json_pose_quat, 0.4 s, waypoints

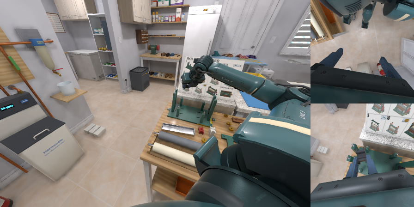R 441 -578 234, 54 -35 -77, -53 -85 1, 24. L 260 124 418, 0 0 -100, 0 100 0, 110. Base. Head -39 34. Camera 98 -55 510, 64 -51 -57, -62 -78 0
{"right": {"position": [0.441, -0.578, 0.234], "rotation": [0.100, 0.904, -0.259, 0.326], "gripper": 0.024}, "left": {"position": [0.260, 0.124, 0.418], "rotation": [0.001, 0.000, 1.000, 0.000], "gripper": 0.110}, "base": [0.000, 0.000, 0.000], "head": [-0.674, 0.601]}

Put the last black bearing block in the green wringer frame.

{"right": {"position": [0.501, -0.557, 0.224], "rotation": [0.169, 0.820, -0.461, 0.295], "gripper": 0.016}, "left": {"rotation": [0.000, 0.000, 1.000, 0.000]}}
